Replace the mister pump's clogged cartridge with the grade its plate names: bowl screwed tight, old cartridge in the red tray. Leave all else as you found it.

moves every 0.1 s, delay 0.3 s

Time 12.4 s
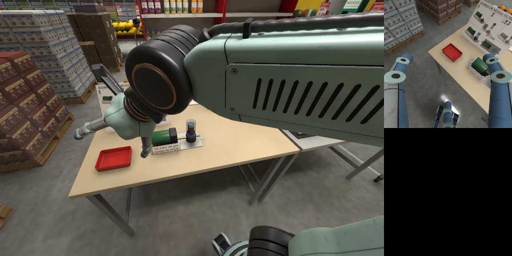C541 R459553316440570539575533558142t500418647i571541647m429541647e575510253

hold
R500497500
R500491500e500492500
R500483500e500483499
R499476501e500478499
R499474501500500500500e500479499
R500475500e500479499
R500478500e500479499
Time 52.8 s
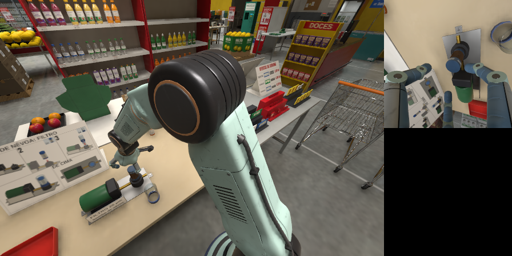C541 R430632347470593522486519403074t500455646i539523647m461523646e505518295

R500523500
R500529501t500505500i496497500m504497500
R500528501i497498500m503498500
R500522500t500510498i487493497m513493497
R501514499t500503499i495498499m504498499
R501507500t500499501i501501501m499501501
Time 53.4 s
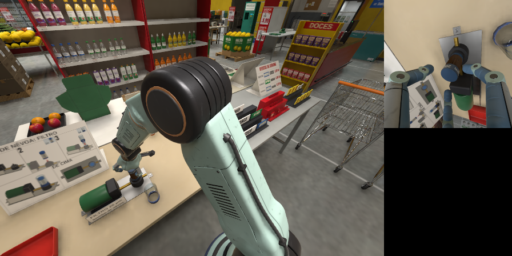C541 R430642347470593522486519403065t500460646i535520647m465520646e501521298

hold
R500500500t500497501i504502501
hold
Rt500506500i495497500m505497500
Rt500505500i495497500
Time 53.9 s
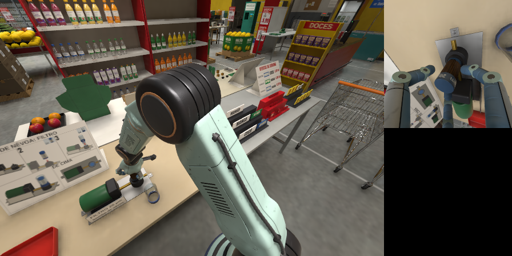C541 R430647347470593522486519403060t500462647i533519647m467519647e498524300

Rt500505500
Rt500506500i495497500m505497500
Ri495497500m505497500
Rt500505500i495497500m505497500
Rt500505500i495497500m505497500
Rt500505500i495497500m505497500
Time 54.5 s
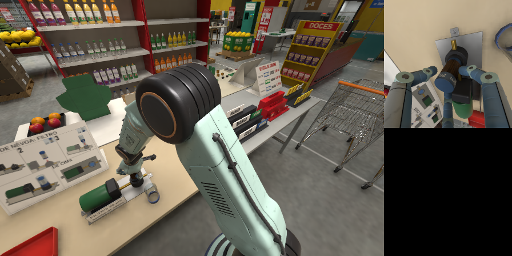C541 R430647347470593522486519403049t500467647i528516647m472516647e498524300

Rt500501500i495497500m501499500
Rt500507498i492495497m508495497
Rt500519491i478487487m523487487
Rt500529484i467481476m535480476
Rt500523488i473485483m528484482
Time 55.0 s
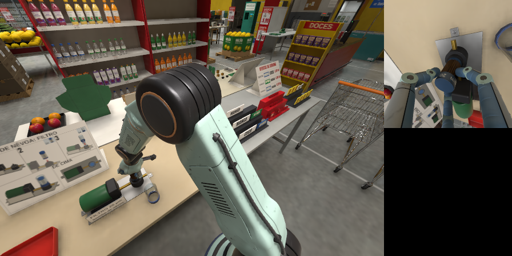C541 R430647347470593522486519403036t500474647i522513648m477513647e498524300

Rm527483483
R499500500t500521490
hold
hold
R500494500
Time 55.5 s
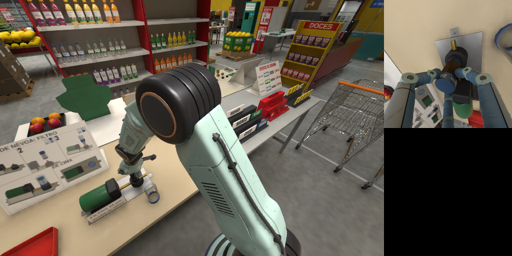C541 R430647347470593522486519403032t500476646i520512646m479513646e498524300

R500488500
R499484500t500523489i472484482m529481481
R498480499
R493472493500499500500t500524488i470483480m531480479
R487468486500497499500
R476473476499494499500
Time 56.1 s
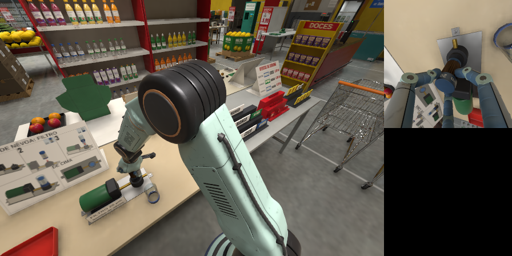C541 R430643347470593522486519403032t500476646i520512646m479513646e500522299

R467483467499492499500
R462493463499492498500t500526486i468481477m533479476
R461498462499491498500t500527485i468481476
R461500462499491499500i467480475m534479475
R461500461499491499500t500529484i465479473m536478473
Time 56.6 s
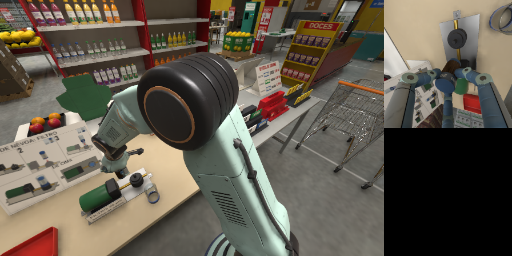C541 R420629337470593520494519402032t500476646i520512646m479513646e501519292

R462500461499491499500m536477472
R462500461500491500500
R461500462500491500500
R461500462499491500500
R461500462499491499500
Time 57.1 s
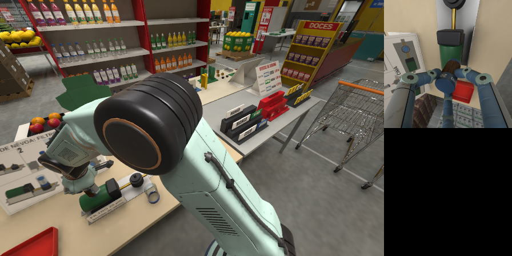C541 R399629316470595514511518402031t500477646i520512646m479513646e490524287

R462500462499491500500
R462502461499491500500
R462505462499491500500
R462510463499491500500
R464517465499492501500
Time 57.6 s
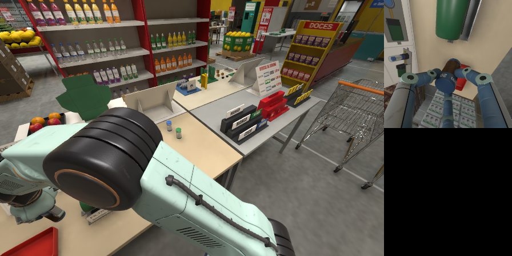C541 R378629294470595508528517405031t500477646i520512646m479512646e477534280

R470525470500493501500
R477532477500494501500
R486531487
R494524495
R498513499
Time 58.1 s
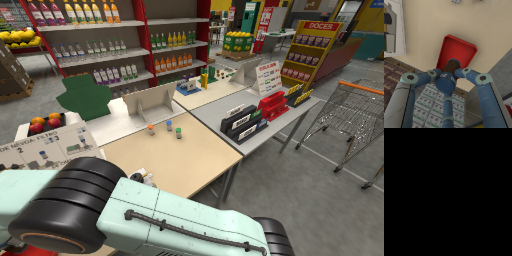C541 R361635276470595503541515410031t500477646i520512646m479512646e462551272

R500505500
hold
hold
R500508500501499501500
R499518500
